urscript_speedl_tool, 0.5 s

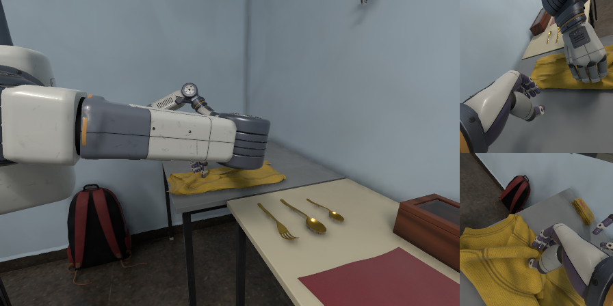R -112 336 803, 0 100 0, -63 0 77, 27, tips 15 26 125, 21 68 125, 4 68 125, -12 68 122, -28 70 109. L -68 241 968, 12 99 -8, -85 14 50, 28, tips 15 -26 124, 21 -68 125, 4 -68 125, -12 -68 122, -28 -70 109. Camera 1142, 0 31 95, 100 0 0

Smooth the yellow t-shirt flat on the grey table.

speedl(in_tool([0.005, 0.028, -0.003, -0.20, 0.01, -0.07]), a=5) # right
rq_move(184) # right
set_thumb([0.000, 0.000, 0.000]) # right
set_index([0.000, 0.000, 0.000]) # right
set_middle([0.000, 0.000, 0.000]) # right
set_ring([0.000, 0.000, 0.000]) # right
set_little([0.000, 0.000, 0.000]) # right
speedl(in_tool([0.000, 0.000, 0.000, 0.00, 0.00, 0.00]), a=5) # left
rq_move(182) # left
set_thumb([0.000, 0.000, 0.000]) # left
set_index([0.000, 0.000, 0.000]) # left
set_middle([0.000, 0.000, 0.000]) # left
set_ring([0.000, 0.000, 0.000]) # left
set_little([0.000, 0.000, 0.000]) # left
